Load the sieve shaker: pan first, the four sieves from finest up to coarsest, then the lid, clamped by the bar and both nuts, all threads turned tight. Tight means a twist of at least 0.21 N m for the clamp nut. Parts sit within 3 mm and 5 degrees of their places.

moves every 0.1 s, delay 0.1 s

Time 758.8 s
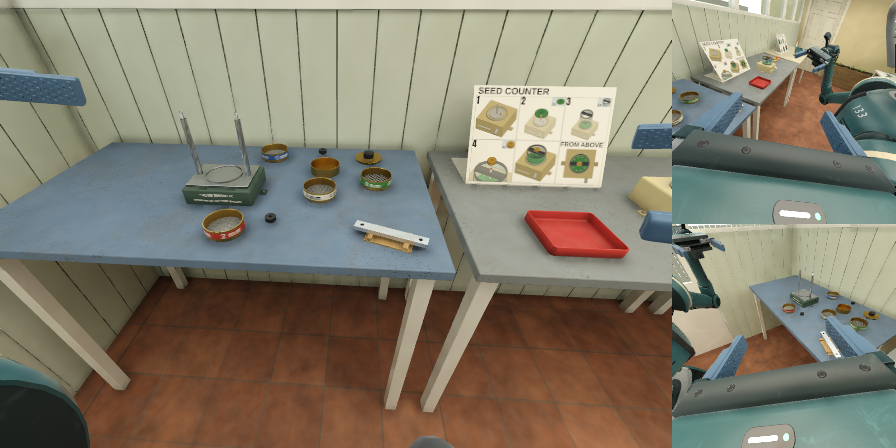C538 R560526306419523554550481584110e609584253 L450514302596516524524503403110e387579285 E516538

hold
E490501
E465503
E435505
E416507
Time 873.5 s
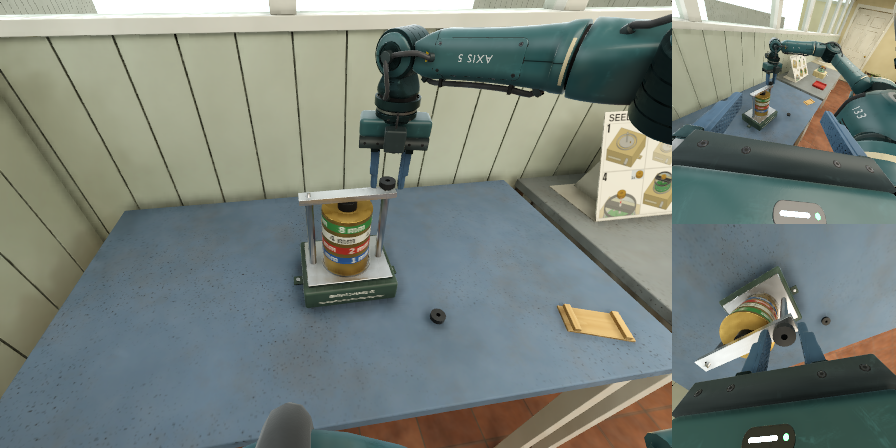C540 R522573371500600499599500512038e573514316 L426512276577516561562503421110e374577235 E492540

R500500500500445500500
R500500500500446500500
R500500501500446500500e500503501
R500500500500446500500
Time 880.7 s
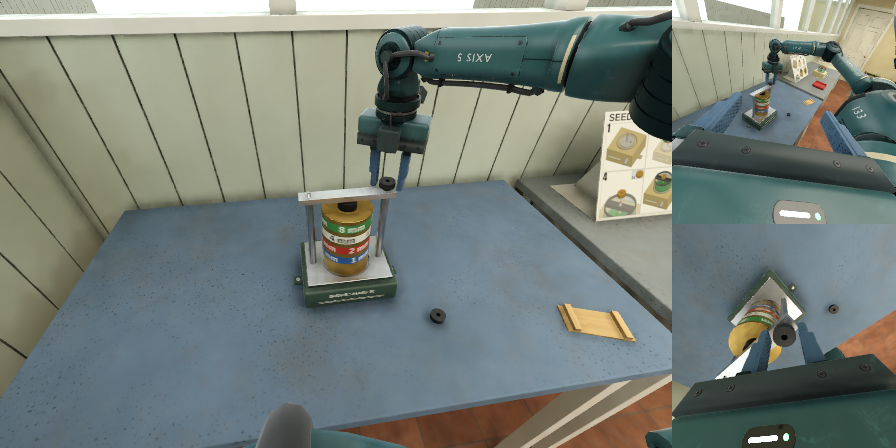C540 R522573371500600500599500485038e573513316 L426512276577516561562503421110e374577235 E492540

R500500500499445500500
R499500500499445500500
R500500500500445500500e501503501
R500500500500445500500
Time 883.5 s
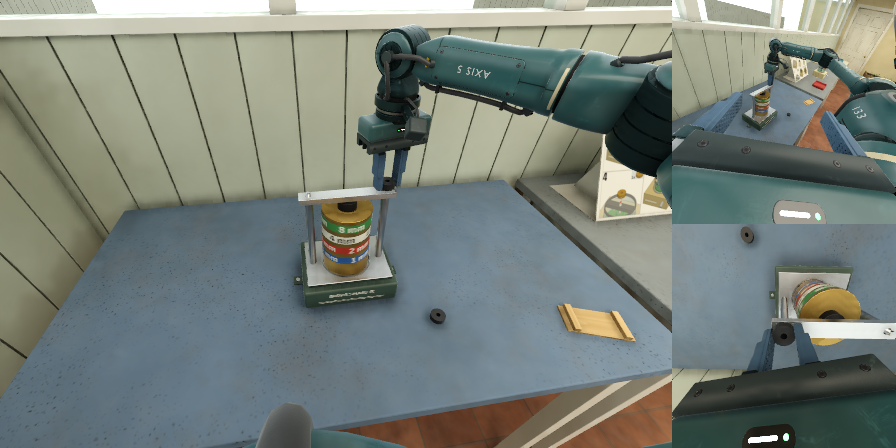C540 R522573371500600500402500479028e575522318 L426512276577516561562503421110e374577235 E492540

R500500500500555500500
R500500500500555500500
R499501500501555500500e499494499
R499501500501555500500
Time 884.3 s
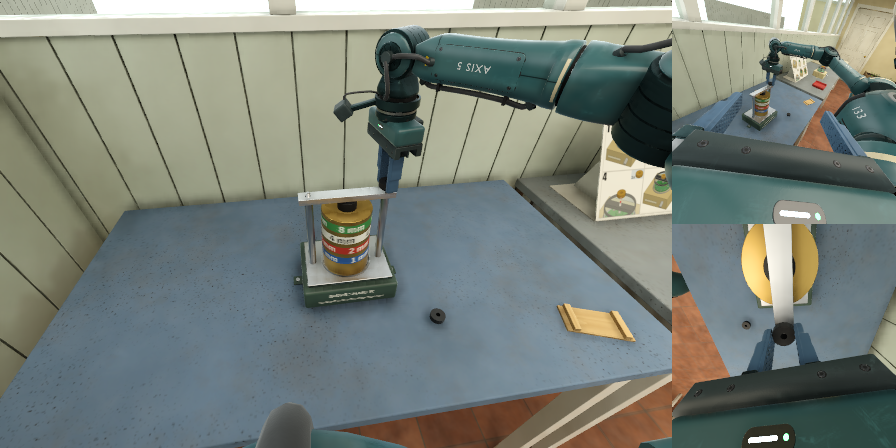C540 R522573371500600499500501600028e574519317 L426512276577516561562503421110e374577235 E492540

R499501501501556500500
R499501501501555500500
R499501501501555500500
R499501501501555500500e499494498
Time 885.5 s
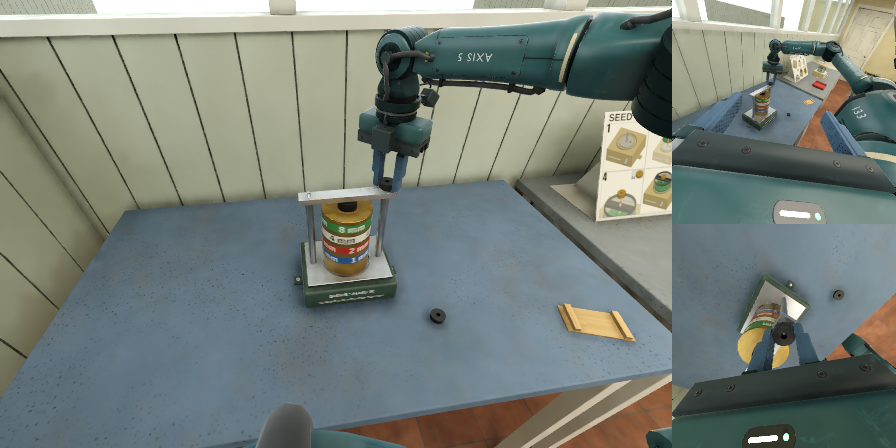C540 R521573371500600500568500426028e572511316 L426512276577516561562503421110e374577235 E492540

R501501501500556500500
R501501501500556499500e495491497
R501501501500555499500
R501501501500555500500
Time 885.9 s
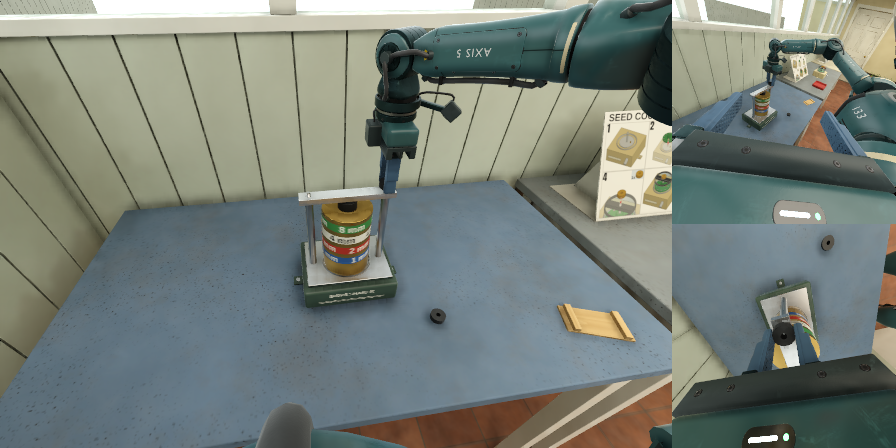C540 R521573371500600500480500402028e571508315 L426512276577516561562503421110e374577235 E492540

R501501500500552500500
R501501500500532500500
R501501500500511500500
hold
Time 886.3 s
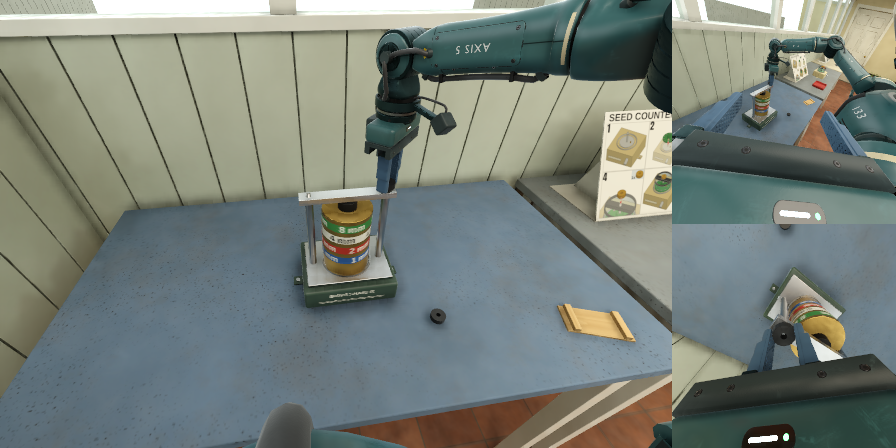C540 R521573371499600500444499417028e570506314 L426512276577516561562503421110e374577235 E492540

hold
R501501500500500499510
hold
hold
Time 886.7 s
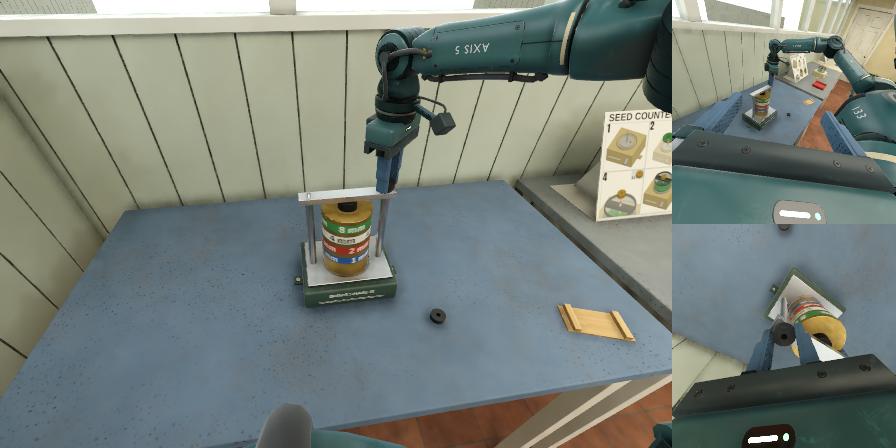C540 R522574371500600499443500418038e569506314 L426512276577516561562503421110e374577235 E492540

hold
R500499500500496500500
R500500500500476501500
R500500500500456501500
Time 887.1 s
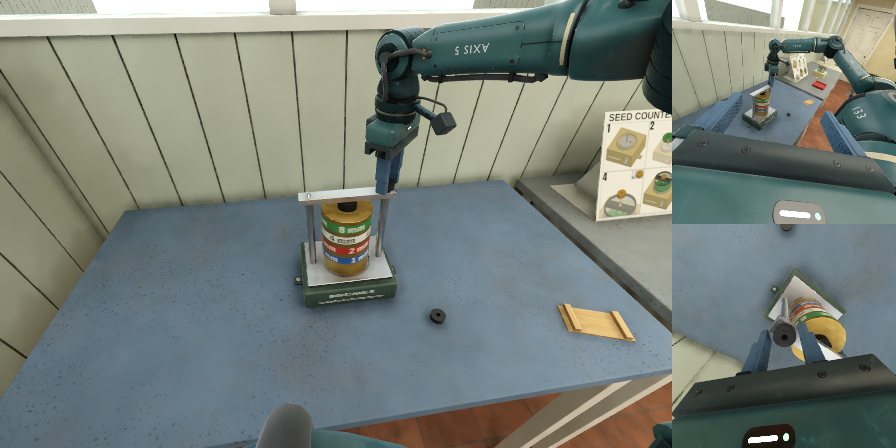C540 R522573371500600500457500410038e570507314 L426512276577516561562503421110e374577235 E492540

R500500500500447500500
R500500500500445500500
R499500500500445500500e501505502
R499500500500444500500
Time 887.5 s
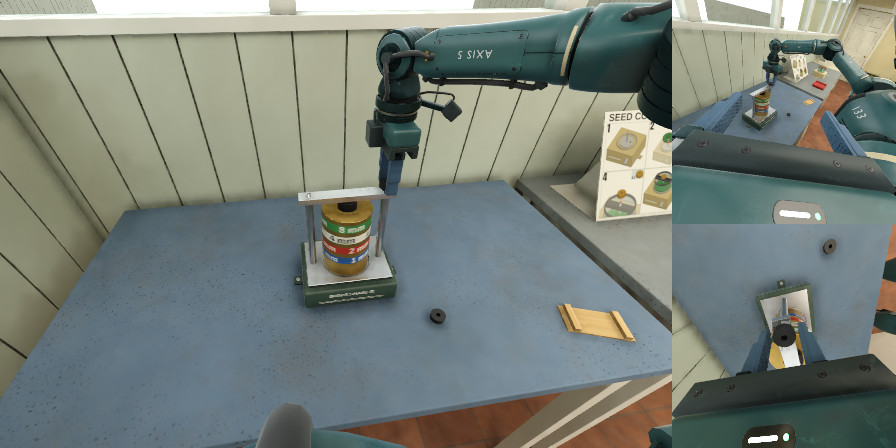C540 R521573371500600500545500411038e572510315 L426512276577516561562503421110e374577235 E492540

R500500501500444500500
R501500500500444500500
R500500500500445500500
R499500500500445500500
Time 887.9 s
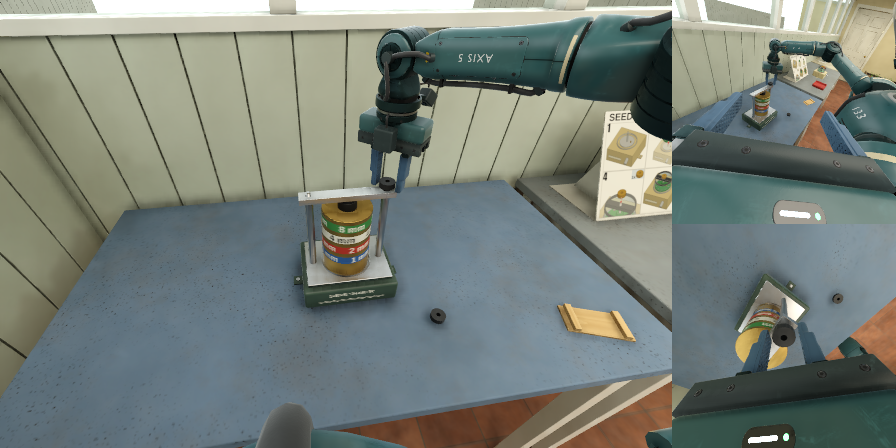C540 R522573371500600500594500465038e573513316 L426512276577516561562503421110e374577235 E492540

R500500500500445500500e501504502
R500500500500445500500
R500500500500445500500
R500501500500444500500
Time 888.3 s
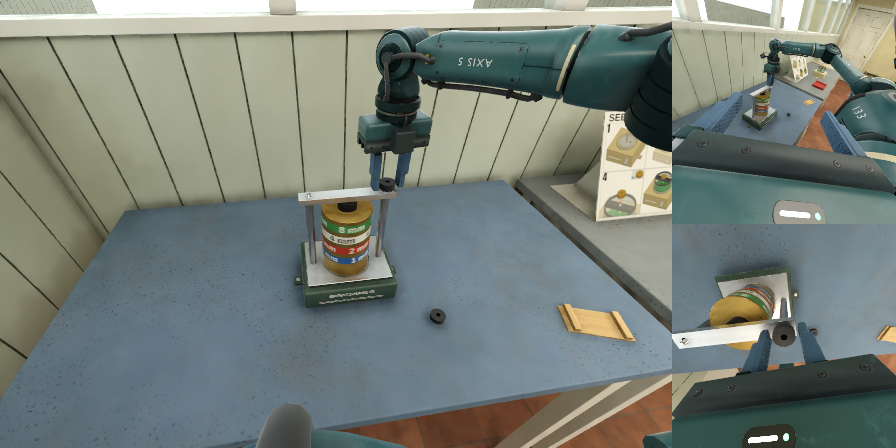C540 R522573371500600500589500546038e574515317 L426512276577516561562503421110e374577235 E492540

R500500500500444500500
R500500500500445500500
R500500500500445499500e499502501
R500500500500444499500
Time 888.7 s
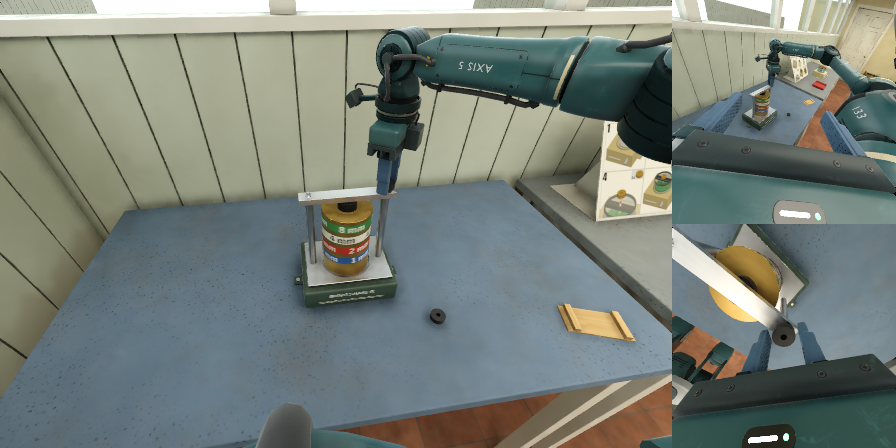C540 R522574371500600500526500597038e575518317 L426512276577516561562503421110e374577235 E492540

R499499500499444500500
R500500500499445500500
R500500500500445500500
R500501500500444500500
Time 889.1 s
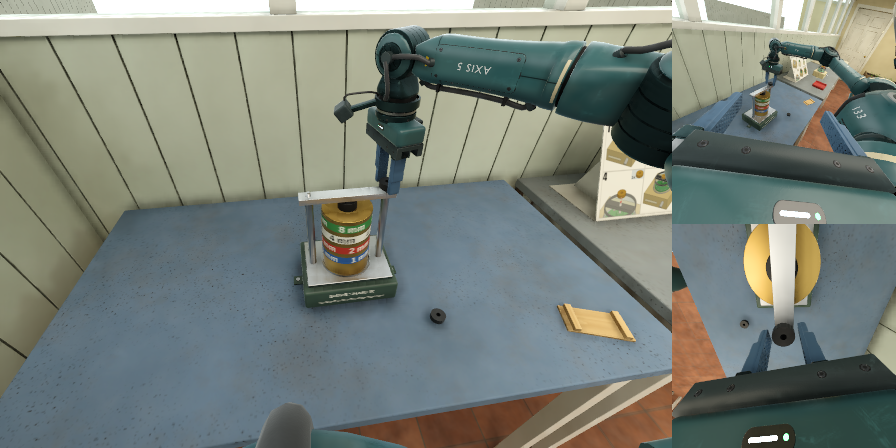C540 R522573371500600500445500584038e575520318 L426512276577516561562503421110e374577235 E492540

R500500500499445500500e499502501
R500500500499445500500
R500500500500444500500
R500501500500444500500
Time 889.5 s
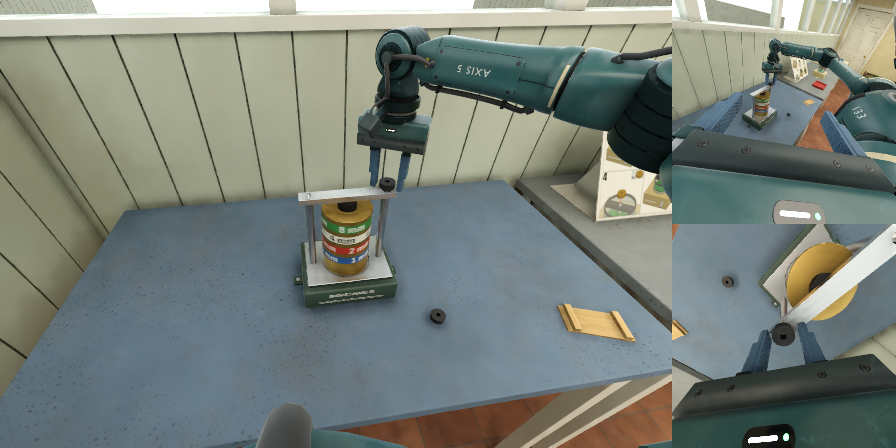C540 R522573371500600500401500515038e575521318 L426512276577516561562503421110e374577235 E492540

R500500500500444500500
R500500500500448500500
R500500500500468500500
hold
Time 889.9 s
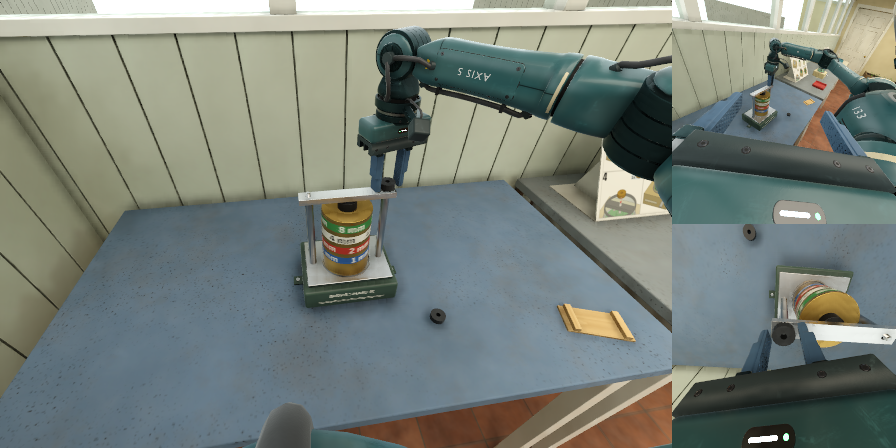C540 R522574371500600500414499448038e576523318 L426512276577516561562503421110e374577235 E492540

hold
R500500500500500500477
hold
hold
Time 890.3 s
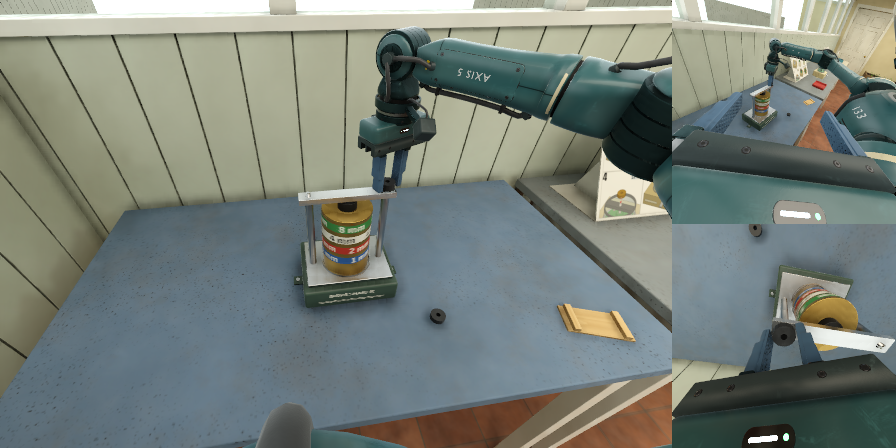C540 R522574371500600500415499447029e576523318 L426512276577516561562503421110e374577235 E492540

hold
R500500500500504500500
R500500500500523500500e498494500
R500500500500544500500
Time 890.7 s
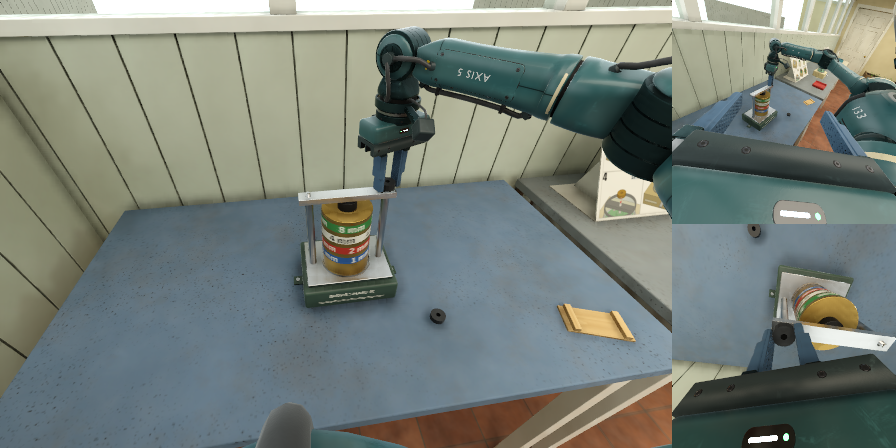C540 R522574371500600500408499460028e575522318 L426512276577516561562503421110e374577235 E492540

R500500500500554500500
R500500500500555500500
R500500500500555500500
R499500500500556500500
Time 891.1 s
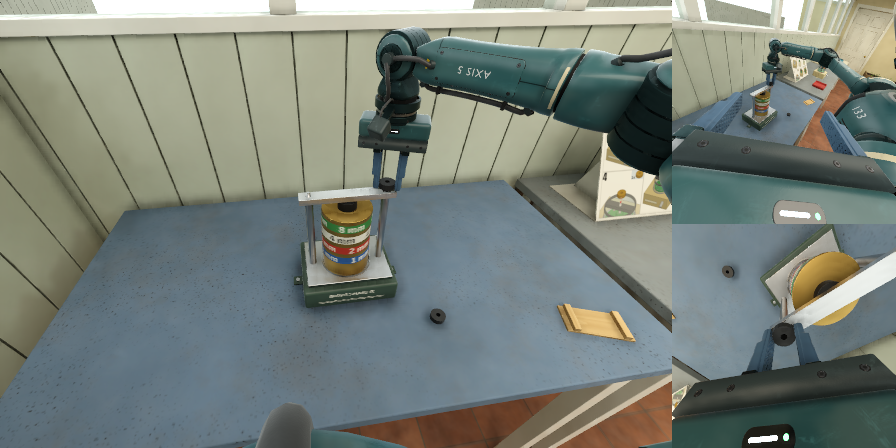C540 R522574371500600499413500550028e575521318 L426512276577516561562503421110e374577235 E492540

R499500500500556500500
R499500500500555500500e498493499
R499500500501555500500
R499500500501556500500
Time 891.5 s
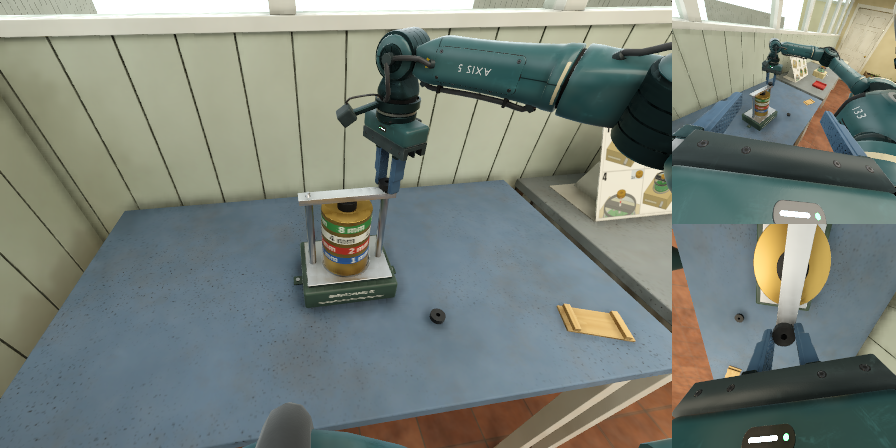C540 R522574371500600500468500595028e575519317 L426512276577516561562503421110e374577235 E492540

R499500500500556500500
R499500501500556500500
R499500501501555500500
R499500501501555500500e498492498
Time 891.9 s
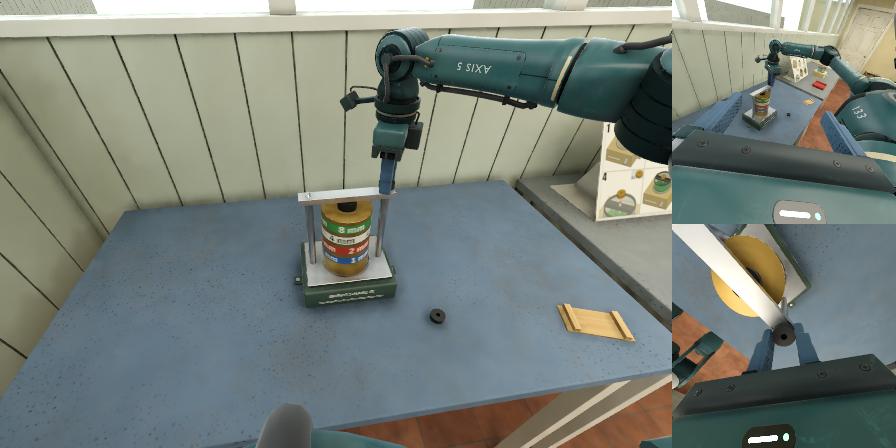C540 R522574371500600499558501581028e574518317 L426512276577516561562503421110e374577235 E492540

R500500501501555500500
R500500501501556500500
R500500501501556500500
R500500501501555499500
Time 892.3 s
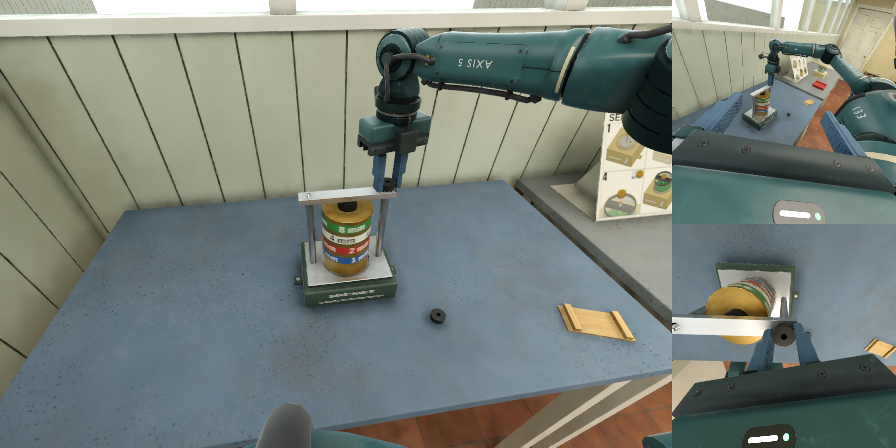C540 R522574371499600499598501522028e574515317 L426512276577516561562503421110e374577235 E492540

R500500501501556499500
R500500501501556499500
R500500501500556499500e495491498
R500500501500555500500
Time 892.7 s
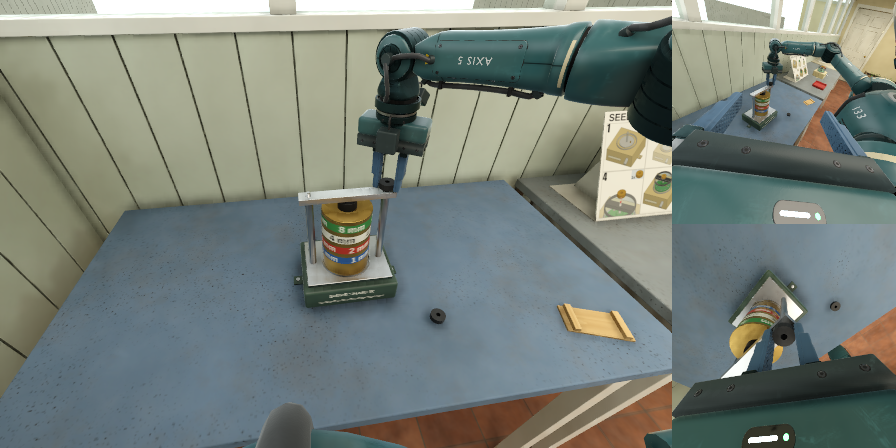C540 R521574371500600499581500441028e573512316 L426512276577516561562503421110e374577235 E492540

R501500501500555499500
R501500501500556499500
R501500501500556499500
R501500501500555499500
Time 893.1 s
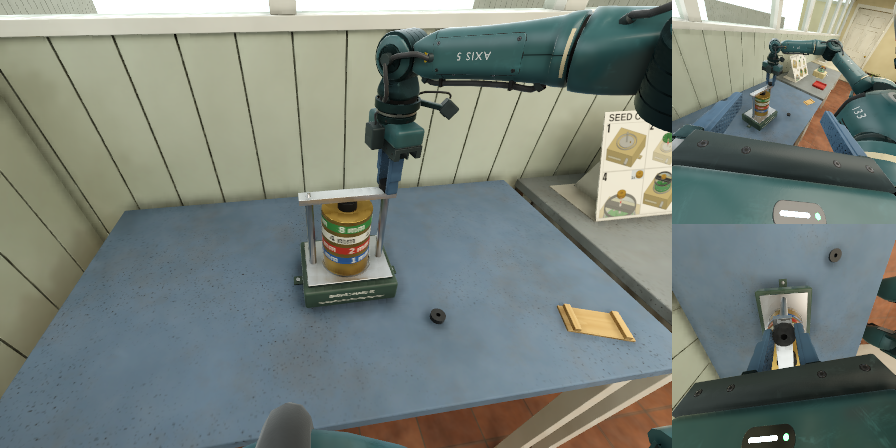C540 R521574371500600499511500401028e571509315 L426512276577516561562503421110e374577235 E492540

R501500501500556500500
R501500500500552500500e495490497
R501500500500533499500
hold
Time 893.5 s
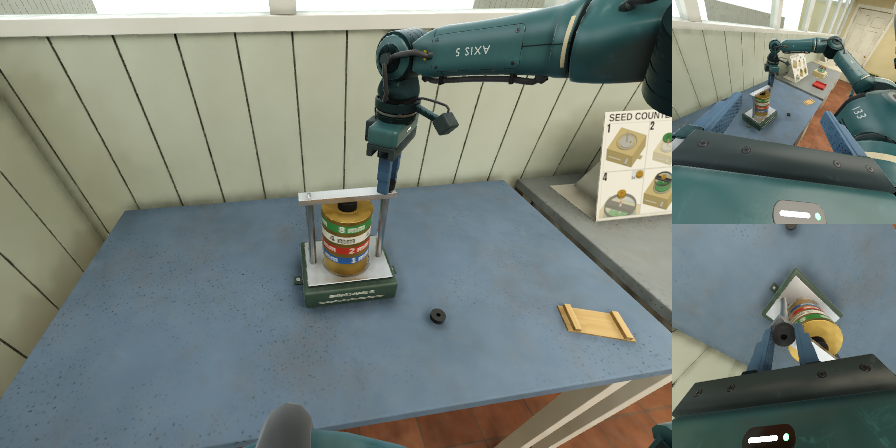C540 R521574371500600499444499417028e569506314 L426512276577516561562503421110e374577235 E492540

hold
hold
R501500500501500500510
hold
hold
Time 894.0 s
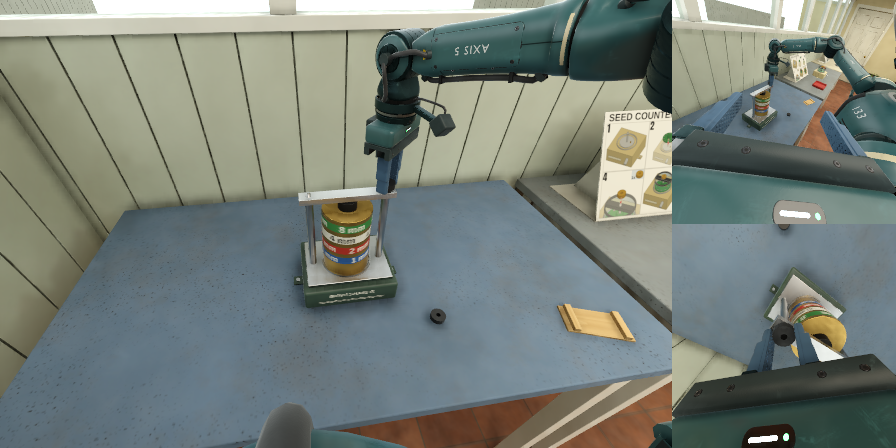C540 R522574371500600500444500417036e570506314 L426512276577516561562503421110e374577235 E492540

hold
R499500500500487500500
R500500500499465500500
R501501500499450500500
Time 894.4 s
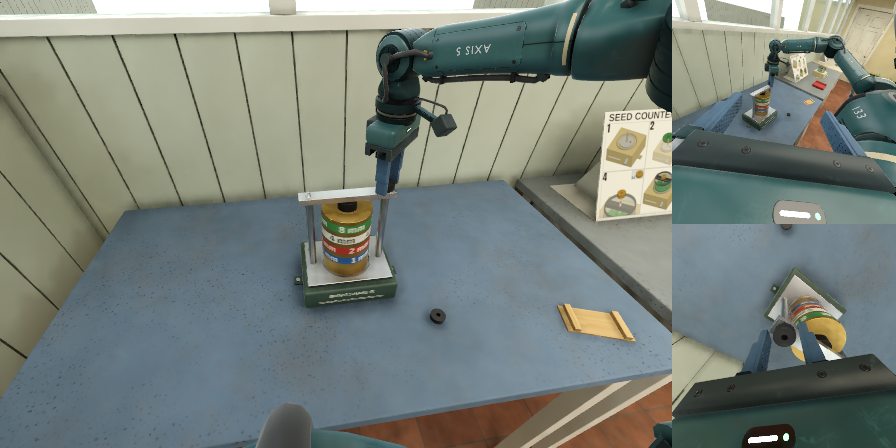C540 R521574371500600500456500410038e570507314 L426512276577516561562503421110e374577235 E492540

R500501500500445500500
R499500500500445500500
R499500500500444500500
R500500501500445500500
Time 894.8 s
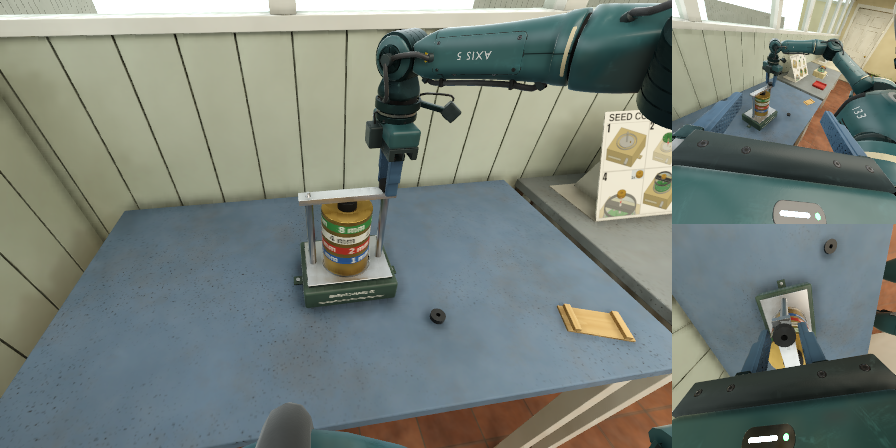C540 R521574371500600499536500407038e572511316 L426512276577516561562503421110e374577235 E492540

R500500500500445500500
R500500500500444500500
R500500500500445500500e501503501
R500500500500444500500
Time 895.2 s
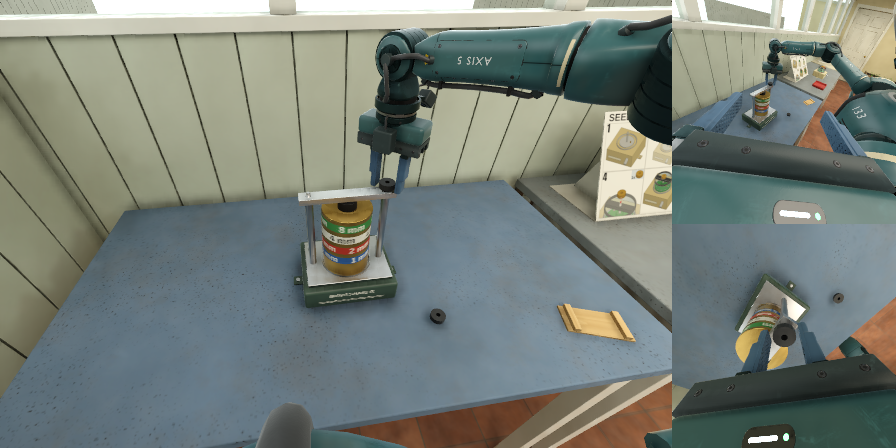C540 R521574371500600500594500465038e573514316 L426512276577516561562503421110e374577235 E492540

R500500500500444500500
R500500500500445500500
R500500500500445500500
R500500500500444500500
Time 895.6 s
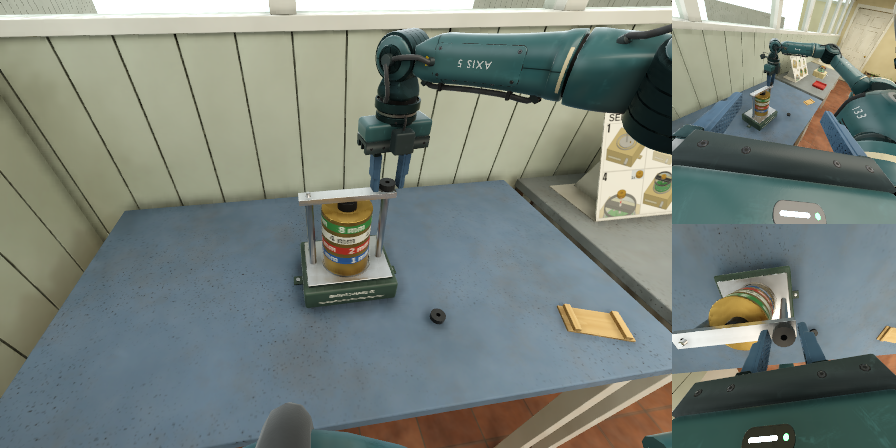C540 R522574371500600500589500546038e574516317 L426512276577516561562503421110e374577235 E492540

R500500500500445500500
R500500500500445499500e499502501
R500500500499445499500
R499500500499445500500
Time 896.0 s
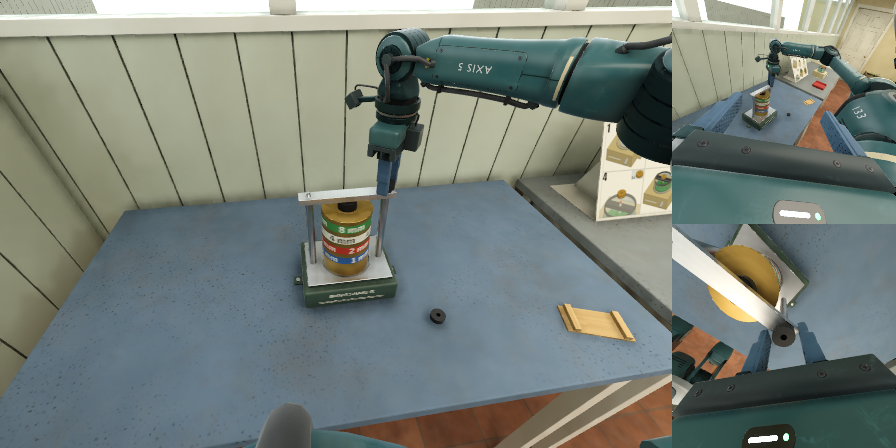C540 R522574371500600500515500599038e574518317 L426512276577516561562503421110e374577235 E492540

R500501500500444500500
R500500500500445500500
R500500500499445500500
R500500500499445500500e500501500
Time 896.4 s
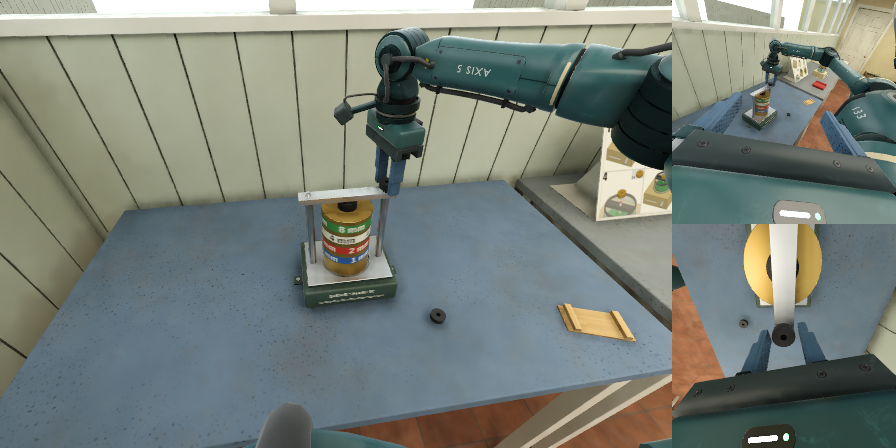C540 R522574371500600500445500583038e575520318 L426512276577516561562503421110e374577235 E492540

R500500500500445500500
R500500500500444500500
R500500500500444500500
R500500500500445500500
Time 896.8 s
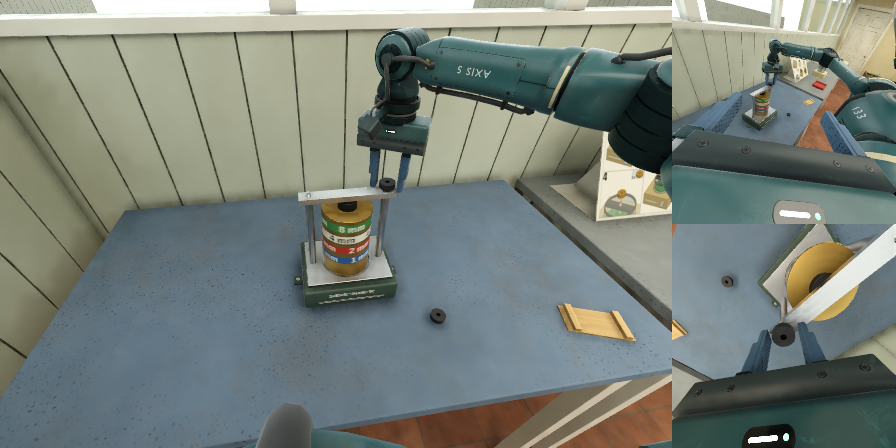C540 R522574371500600500401500515038e575522318 L426512276577516561562503421110e374577235 E492540

R500500500499445500500
R500500500499457499500
R499500500500480500500
R499500500500495500500
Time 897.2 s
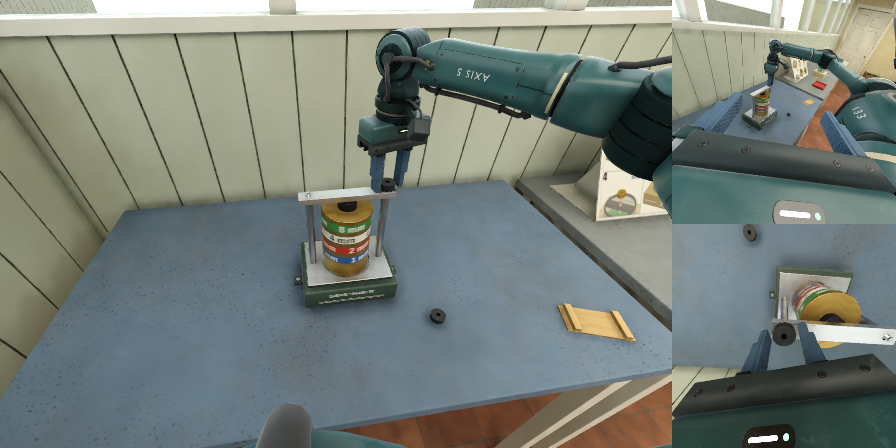C540 R522574371500600499414500449038e575523318 L426512276577516561562503421110e374577235 E492540

hold
R500500500500500500476
hold
hold
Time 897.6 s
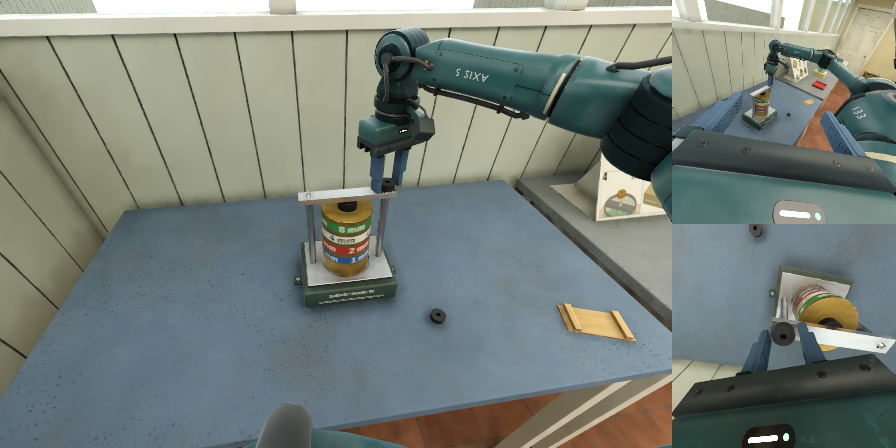C540 R522574371500600499415500447030e575523318 L426512276577516561562503421110e374577235 E492540

hold
R500500500500512500500
R500500500500534500500e500495499
R500500500500549500500
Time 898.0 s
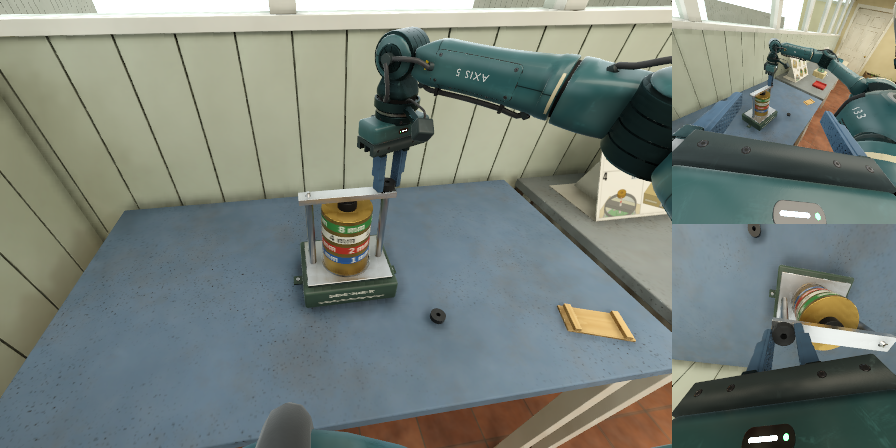C540 R522574371500600499408500460028e575522318 L426512276577516561562503421110e374577235 E492540

R500500500501552500500
R500500500501553500500
R499500499500553500500
R499500500500554500500
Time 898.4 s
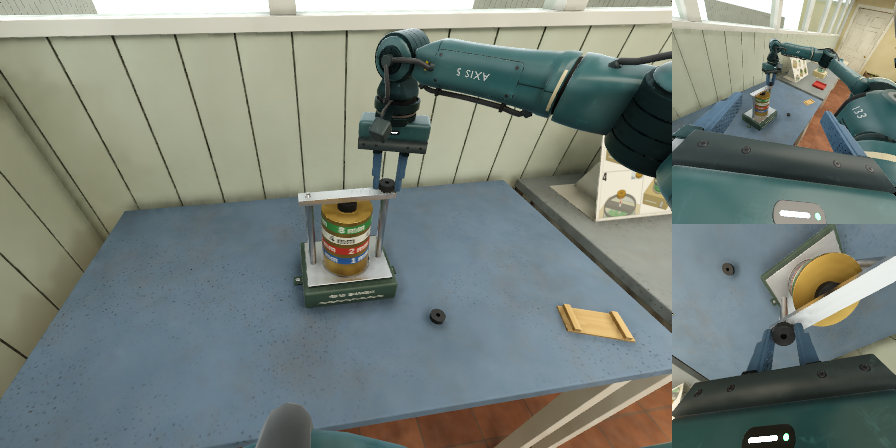C540 R522574371500600500407500537028e575522318 L426513276577516561562503421110e374577235 E492540

R499500500501553500500e499495499
R499500500501554500500
R499500500501554500500
R499500500501553500500e499494499
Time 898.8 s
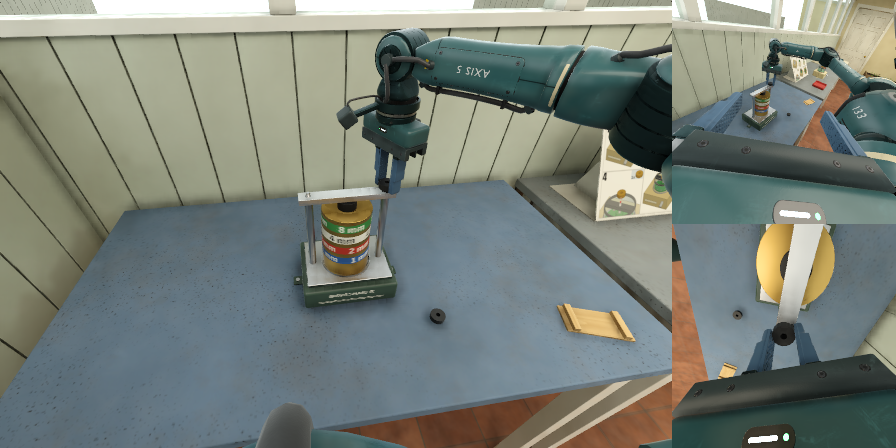C540 R522574371500600499473501596028e575520318 L426512276577516561562503421110e374577235 E492540

R499500500501553500500
R499500501501553500500
R499500501501554500500
R499500501501554500500e499493498
